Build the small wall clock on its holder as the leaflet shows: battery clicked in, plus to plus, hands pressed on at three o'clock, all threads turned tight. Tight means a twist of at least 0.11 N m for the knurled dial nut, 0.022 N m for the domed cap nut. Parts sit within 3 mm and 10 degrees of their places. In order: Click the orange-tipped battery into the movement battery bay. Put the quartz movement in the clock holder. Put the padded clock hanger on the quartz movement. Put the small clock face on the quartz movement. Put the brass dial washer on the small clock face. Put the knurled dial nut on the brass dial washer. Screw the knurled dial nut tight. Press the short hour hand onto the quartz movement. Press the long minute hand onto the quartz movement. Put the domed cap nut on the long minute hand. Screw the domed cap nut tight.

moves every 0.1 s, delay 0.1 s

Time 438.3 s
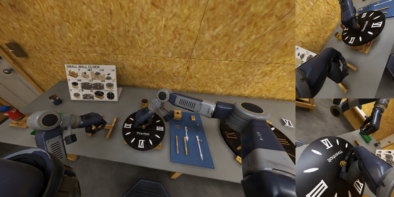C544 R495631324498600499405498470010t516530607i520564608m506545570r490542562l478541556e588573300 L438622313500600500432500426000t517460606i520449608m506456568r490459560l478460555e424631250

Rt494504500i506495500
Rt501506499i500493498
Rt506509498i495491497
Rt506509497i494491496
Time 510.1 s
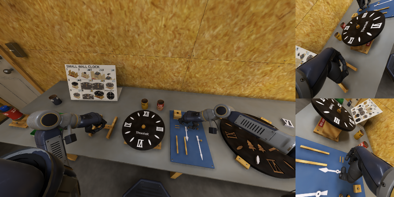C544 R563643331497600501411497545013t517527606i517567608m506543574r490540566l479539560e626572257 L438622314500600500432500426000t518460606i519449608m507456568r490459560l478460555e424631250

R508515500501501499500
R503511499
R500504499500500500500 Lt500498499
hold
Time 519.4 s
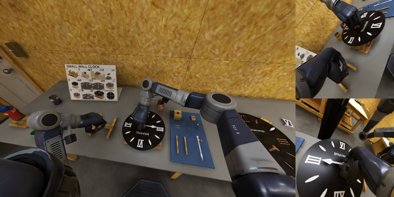C544 R495627323501600497455498411002t518534607i518556608m506545563r490543555l478542551e565569308 L438622314500600500432500426000t517460605i519449608m507456568r490459560l478460555e424631250

hold
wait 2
R501501499
R501499499
R501498498e499495501
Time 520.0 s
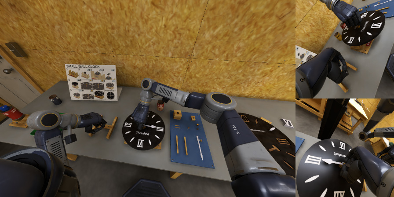C544 R495627323501600497455498411002t518534606i518557608m506545563r490543555l478542551e565569308 L438622314500600500432500426000t517460605i519449608m507456568r490459560l478460555e424631250

R500497498
R500497499
hold
hold
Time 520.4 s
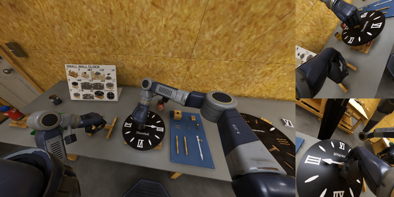C544 R495627323501600497455498411002t518534607i518557608m506545563r490543555l478542551e565568308 L438622313500600500432500426000t517460605i519449608m507456568r490459560l478460555e424631250

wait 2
R501501499
R501502499500499500500
R501503498
R501502498
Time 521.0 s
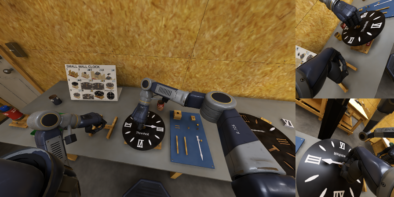C544 R495628323501600497456498410002t518534607i518557608m506545563r490543555l478542551e564568308 L438622313500600500432500426000t517460605i519449608m507456568r490459560l478460555e424631250

R501501499
hold
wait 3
R501500499500501500500t500510495i502490495r500500501
R501501499t500512493i502488493
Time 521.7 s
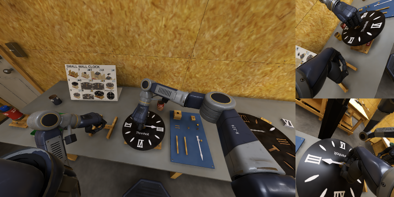C544 R495628323501600497456498410002t518534607i518557608m506545563r490543555l478542551e564569308 L438622313500600500432500426000t517460605i519449608m507456568r490459560l478460555e424631250

R501502498
R501502499500501500500t501513493r499501500
hold
hold
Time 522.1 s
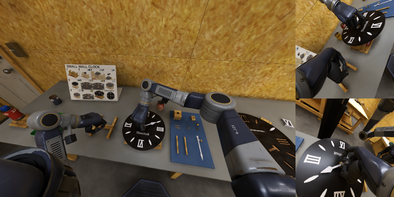C544 R494629323501600496455497411001t516534607i527555608m506545563r490543556l478542551e564569308 L438622313500600500432500426000t517460605i519449608m507456568r490459560l478460555e424631250

hold
R502502498500498500500t503513493i494489493
R502502498500496500500
R502502498500493500500
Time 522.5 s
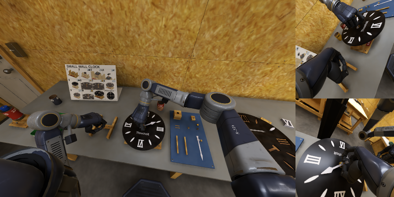C544 R495629323502600496455497411001t515534606i526555608m506545563r489543556l478542551e564569308 L438622314500600500432500426000t517460605i519449608m507456568r490459560l478460555e424631250

R500502498501492500500t506513493
R499502499500493500500
R500502499500493500500
R500502499500495500500
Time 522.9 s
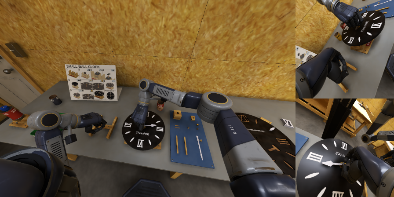C544 R495629323502600497465497406002t515534607i519557609m506545563r489543556l478542551e561569308 L438622314500600500432500426000t517460605i519449608m507456568r490459560l478460555e424631250

R500502498500496500500
hold
hold
hold
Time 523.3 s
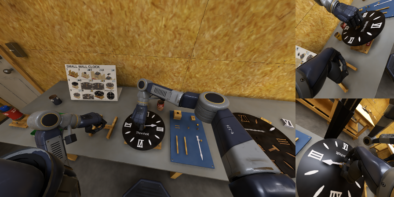C544 R495629323502600497471497404002t516534607i519557609m506545563r489543556l478542551e559569308 L438622314500600500432500426000t517460605i519449608m507456568r490459560l478460555e424631250

R500502499501502500500
R500502499500504500500
R500502499500506500500
R500502499500508500500
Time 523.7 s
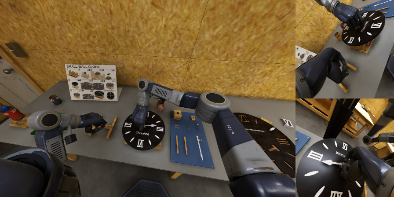C544 R495629323502600497467498406002t516534607i519557609m506545563r489543556l478542551e560569308 L438622314500600500432500426000t517460605i519449608m507456568r490459560l478460555e424631250

R501502499500508500500e509499499
R501502499500507500500
R500502499500505500500
R500502499500504500500
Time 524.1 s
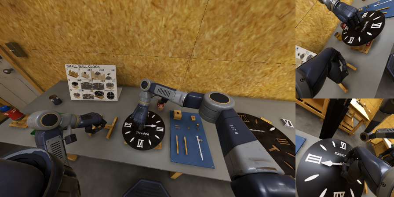C544 R495628323502600497457498410002t516534607i519557609m506545563r489543556l478542551e563569308 L438622314500600500432500426000t517460605i519449608m507456568r490459560l478460555e424631250

hold
hold
hold
R501502499500503500500
R501502499500505500500
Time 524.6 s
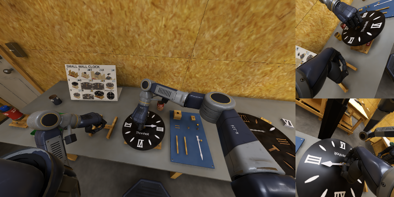C544 R494628323502600496455498411002t516534607i519557609m506545563r489543556l478542551e564569308 L438622314500600500432500426000t517460605i519449608m507456568r490459560l478460555e424631250

R501502499500506500500
R501502499500507500500t506513493i502488493
R501502499500506501500
R501502499500504500500
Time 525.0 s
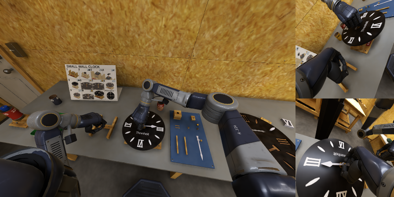C544 R494628323502600496448498415002t516534607i519557609m506545563r489543556l478542551e567569308 L438622314500600500432500426000t517460605i519449608m507456568r490459560l478460555e424631250

hold
R501502499500501500500
hold
hold
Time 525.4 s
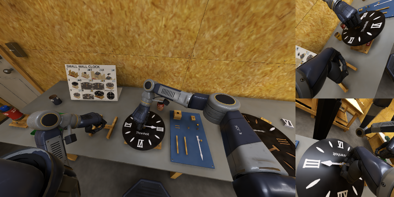C544 R495628323501600496445497417002t517534607i519556609m506545563r489543556l478542551e568570307 L438622314500600500432500426000t517460605i519449608m507456568r490459560l478460555e424631250

R501503498
R501504498
R501505499
R501506499
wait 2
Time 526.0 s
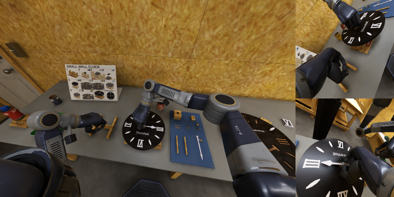C544 R494629323501600496445497417002t518534606i519557608m506545563r489543556l478542551e568570308 L438622314500600500432500426000t517460605i519449608m507456568r490459560l478460555e424631250

hold
R501508498
R501509498
Rt501512494i502487493 Lt500499499
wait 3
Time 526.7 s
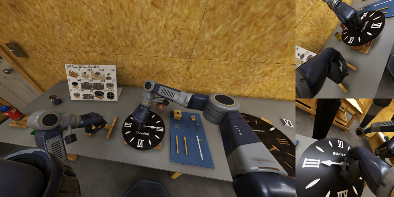C544 R494629324501600496445497417002t519534606i521557608m506545563r489543556l478542551e568570307 L438622314500600500432500426000t517460605i519449607m507456568r490459560l478460555e424631250

hold
R502506497
R502504498
R501502498
R501500499
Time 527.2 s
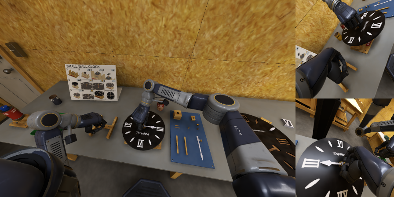C544 R494629324501600496444497417002t519534606i522557608m506545563r489543556l478542551e568570307 L438622314500600500432500426000t517461605i519449607m507456568r490459560l478460555e424631250

hold
Lt501498500
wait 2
Rt500507497i498492496
Rt500499500i500499500
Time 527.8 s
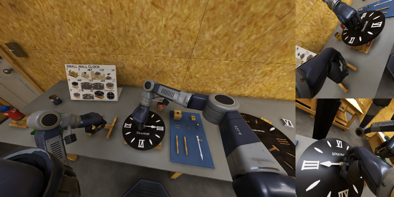C544 R494629324501600496445497417002t519534607i522556609m506545563r489543556l478542551e567570307 L438622314500600500432500426000t517460606i519449607m507456568r490459560l478460555e424631250

Rt500498500i501501500
Rt501496501i502503500
Rt500496500i501505500
Rt500493500i500511500m500499503r500499502l500499501
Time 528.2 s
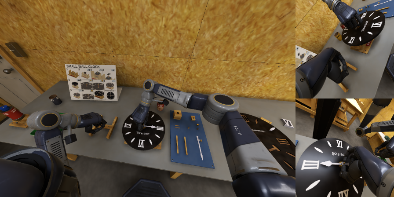C544 R494629324501600496445497417006t519531607i523558609m506545563r489543556l478542551e567570307 L438622314500600500432500426000t517460606i519449608m507456568r490459560l478460555e424631250

Rt499497500i498509500m500499507r500498506l501497503
Rt499499500i497506500m500498507r500499504l501498505
Ri496501499m500499507r501497504
Rm500500505r501498504
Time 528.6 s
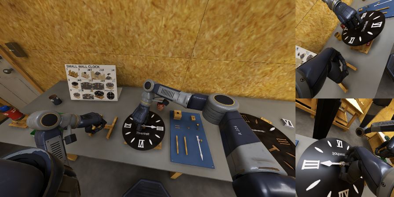C544 R494629323501600496445497417013t518527607i520567609m506543570r490542561l478539554e567570307 L438622313500600500432500426000t517460606i519449608m507456568r490459560l478460555e424631250

Ri498499499r500499504l500501503
Rr500501503 Lt500499499
Ri499500500m500500501r500500502l500500503
Rr500500501
R501495498
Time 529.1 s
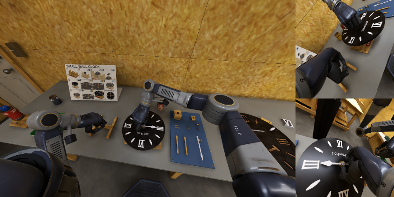C544 R494629323501600496445497417013t518527607i518567608m506544574r490540565l478540558e567570307 L438622313500600500432500426000t517460606i519449607m507456568r490459560l478460555e424631250

R501488498e501490501
R509484498501501500500
R523485497501502500500
R536492495500503501500
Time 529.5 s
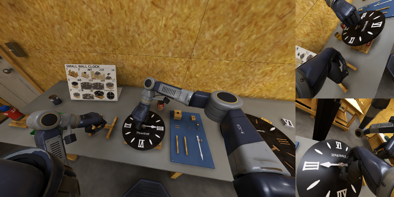C544 R495625323501600497444498417012t518528607i517567608m506544574r490540566l478539559e569567307 L438622313500600500432500426000t517461605i519449607m507456568r490459560l478460555e424630250

R546502494500504501500e543502486
R551509493500505500500e545502482
R551511493500505500500e543504479
R550511493500504500500e539507477
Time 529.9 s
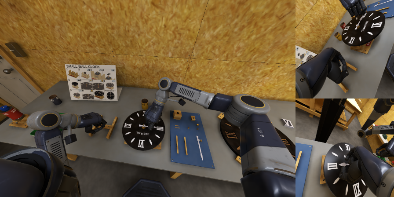C544 R514625321500600497439498420012t518528607i517567608m506544574r490540566l478539559e587567301 L438622313500600500432500426000t517461605i519449607m507456568r490459560l478460555e424631250

R550510494500504500500e536504476
R550511494500504500500e533505474
R550511493500504500500e531506472
R550511493500505500500e528503472
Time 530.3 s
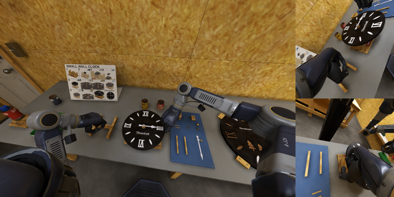C544 R536630319500600498434498425012t518528607i517567608m506544574r490540566l478539559e604570290 L438622313500600500432500426000t517461605i519449607m507456568r490459560l478460555e424631250

R550513494500505500500e525502472
R548515494500504500500e521503473 Lt500498500
R547517494500504500500e517507475
R544517494500504500500e513507479
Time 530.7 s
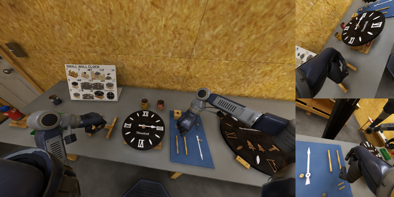C544 R557636317499600498429498430012t518528607i517567608m506544574r490540566l478539559e616571278 L438622314500600500432500426000t517461605i519449607m507456568r490459560l478460555e424631250

R539517495500504500500e510506482
R533515495501503500500e507504487
R527514496500502499500e505505488
R519513497500502499500e502506494
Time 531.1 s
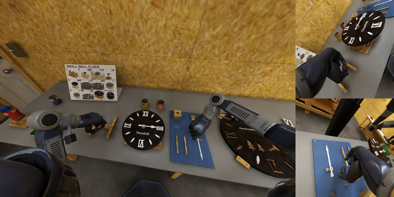C544 R575643315498600498425497434012t518528607i517567608m506544574r490540566l478539559e621574269 L437622314500600500432500426000t517460606i519449608m507456568r490459560l478460555e423631250

R509513498
R503510499
hold
hold
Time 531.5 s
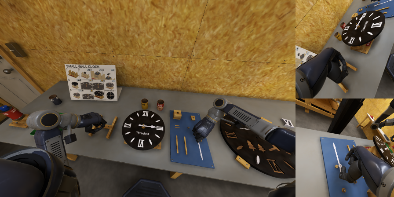C544 R580649315498600498424498435012t518528607i517567608m506544574r490540566l478539559e621576267 L438622314500600500432500426000t517460606i519449608m507456568r490459560l478460555e423630250

hold
hold
hold
R498499500
hold
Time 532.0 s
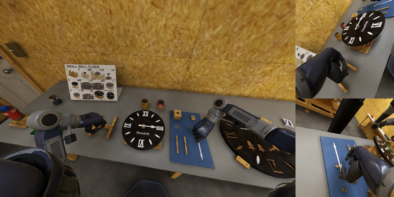C544 R580649315499600498424498435012t518528607i517567608m506544574r490540566l478539559e621576267 L438622314500600500432500426000t517460606i519449608m507456568r490459560l478460555e423630250

hold
hold
R499506499
R499512499
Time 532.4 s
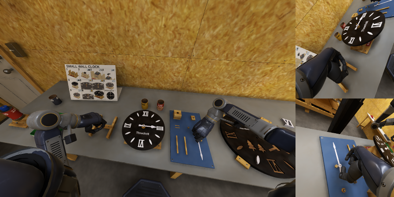C544 R580649315499600498424498435012t518528607i517567608m506544574r490540566l478539559e621576268 L438622314500600500432500426000t517460606i519449608m507456568r490459560l478460555e423630250

R499514500
R500513500
R500510499
R500506499
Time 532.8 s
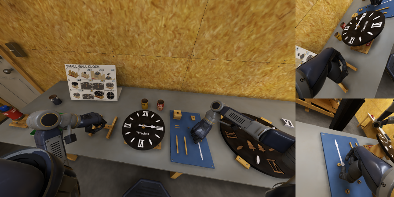C544 R580655315498600498424498435012t518528607i517567608m506544574r490540566l478539559e620580268 L438622314500600500432500426000t517460606i519449608m507456568r490459560l478460555e423630250

R500503499
hold
Lt501499499
hold
Rt500504500i501496500
Rt500505500i501495500 Lt500499499
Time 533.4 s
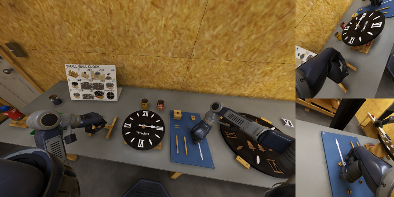C544 R580657315499600498424498435012t518528607i517567608m506544574r490540566l478539559e619581268 L438622314500600500432500426000t517460606i519449608m507456568r490459560l478460555e423630250

hold
Ri500495500
Ri500495500
Rt500501499i500495500
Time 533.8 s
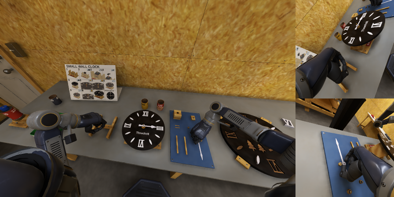C544 R580657315499600498424498435005t518532607i518562608m506544574r490540566l478539559e619581268 L438622314500600500432500426000t517461605i519449607m507456568r490459560l478460555e423630250

Rt500502500i501495500
Rt500503500i500499500
Rt500500499i500499499
Rt500503498i500497498m500500498r500500498l501500499
Ri501496498m500500497r500500497l501500497 Lt500498500
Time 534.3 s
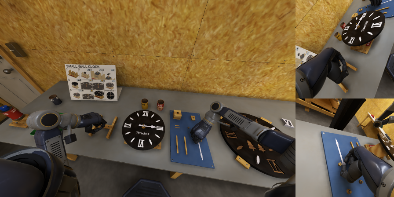C544 R580656315499600498424498435002t518534607i518558608m506544574r490540566l478539559e619581268 L438622314500600500432500426000t517461605i519449607m507456568r490459560l478460555e423630250

Ri501496498m500500497
Rm500500497r500500497
Rt500503498m500500497l500501498
Rt501504498i501495498m500500497r500501498
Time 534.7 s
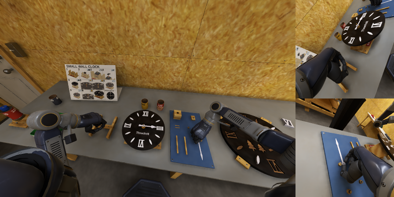C544 R580656315499600498424498435002t518534606i519557608m506544570r490540562l479539556e619581268 L438622314500600500432500426000t517460606i519449608m507456568r490459560l478460555e423630250

hold
R499497499t501505497i501494497m500500497r500501497l500501498
R500494499e501495500
R500491499t500506497i501493497m500500497l500501498e502493499
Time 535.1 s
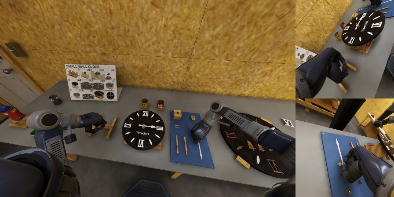C544 R580656315499600498424498435002t518534606i519557608m506544567r490541560l478541554e619581268 L438622314500600500432500426000t517460606i519449608m507456568r490459560l478460555e423630250

R499489499500501501500m500500497r500501498l500501498e502493499
R497485499500504500500
R494481500500508500500
R490481500500512500500i501493496m500501499r499501498l500500499
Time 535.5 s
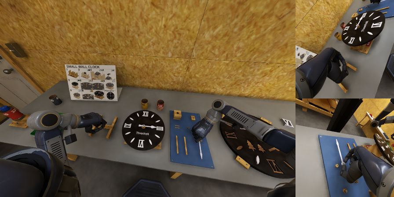C544 R579651315498600498421498438002t518534606i519557608m506544564r490542557l478542552e621578267 L438622314500600500432500426000t517460606i519449608m507456568r490459560l478460555e424631250

R489484500500515500500
R487486500500517500500e506496489
R486486501500518501500e506495489
R486487501500518501500
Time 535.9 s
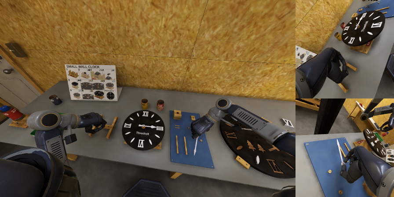C544 R574644316498600499409498458002t518534606i519557608m506545563r490543556l478542551e623576263 L438622314500600500432500426000t517460606i519449608m507456568r490459560l478460555e424631250

R487487500500518500500
R487486500500518500500
R486486501501518500500
R486487501501518500500e505493488
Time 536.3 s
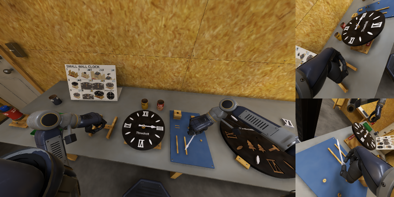C544 R568638316498600499401498485002t518534606i519557608m506545563r490543556l478542551e626574257 L438622314500600500432500426000t517460606i519449608m507456568r490459560l478460555e424631250

R486487500500518500500e505490489
R486487500500518501500e504490490
R486487500500518501500
R487487500500518500500
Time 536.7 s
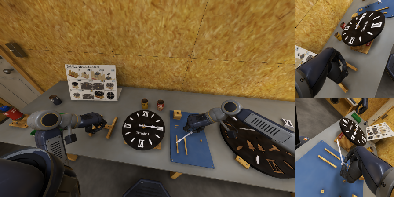C544 R562632317497600500401497512002t518534606i519557608m506545563r490543556l478542551e628571252 L438622314500600500432500426000t517460606i519449608m507456568r490459560l478460555e424631250

R487487501500519500500
R486488501500519500500
R485489500500518500500e501478501
R484492500501518500500
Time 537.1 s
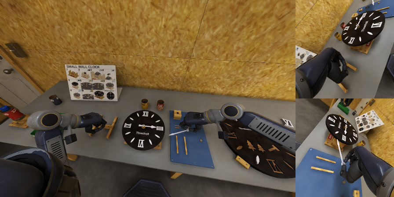C544 R556627318498600500408498540002t518534606i519557608m506545563r490543556l478542551e629565250 L438622314500600500432500426000t517460606i519449608m507456568r490459560l478460555e424631250

R482495501501518500500
R481497501500518500500 Lt501499499
R481498501500518500500
R481498500500518500500
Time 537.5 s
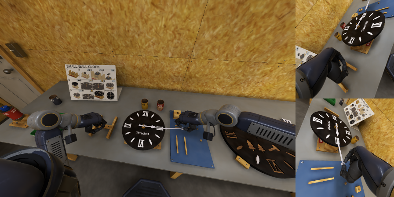C544 R548625319499600501422498563002t518534606i519557608m506545563r490543556l478542551e628553254 L438622314500600500432500426000t517460606i519449608m507456568r490459560l478460555e424631250

R480498500500518501500e492492520
R481498500500519501500e495509519
R481498501500519500500e494518523
R481498502500519500500e490522527
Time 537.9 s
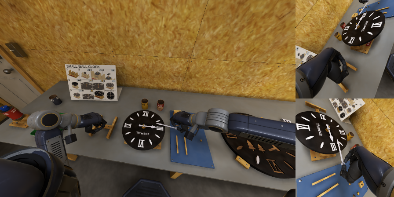C544 R540625319499600501442498582002t518534606i519557608m506545563r490543556l478542551e624549263 L438622314500600500432500426000t517461606i519449608m507456568r490459560l478460555e424631250

R481498502500519500500e488520529
R481497501500519500500e484518531
R481498501501518500500e479516533
R481498501501518500500e473512535
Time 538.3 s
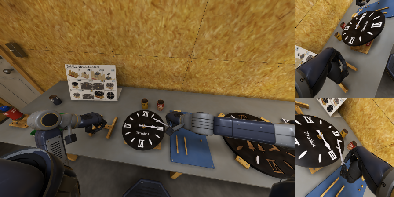C544 R532624320499600502467498594002t518534606i519557608m506545563r490543556l478542551e618557275 L438622314500600500432500426000t517461606i519449608m507456568r490459560l478460555e424630250

R482498501500518500500e470508534
R482498501500518500500
R482498501500519500500
R481499501500519500500
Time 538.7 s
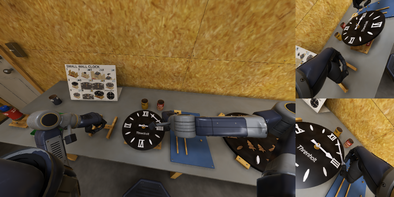C544 R524623321499600502494498600002t518534606i519557608m506545563r490543556l478542551e606562290 L438622314500600500432500426000t517461606i519449608m507456568r490459560l478460555e424631250

R481499501500518499500
R482498501500518499500e461503523
R482498500500518500500 Le499499501
R482498500500518500500
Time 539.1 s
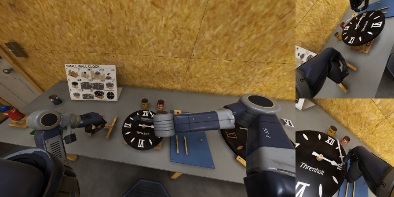C544 R516622322500600502523498597002t518534606i519557608m506545563r490543556l478542551e589565301 L438621314500600500432500426000t517461606i519449608m507456568r490459560l478460555e423630250

R482499500500518500500e462501513
R482499501500518500500e461493511
R482498502500517500500e464486509
R482498501500517500500e465486507
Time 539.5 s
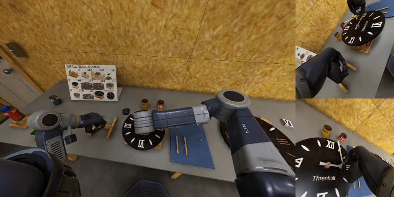C544 R507622322501600502548498588002t518534606i519557608m506545563r490543556l478542551e572565307 L438622314500600500432500426000t517461606i519449608m507456568r490459560l478460555e424631250

R483498500500517500500e466489504
R485498500500515500500e471488502
R487498500500513500500e476490501
R490499500500511500500e479492500 Le498500501
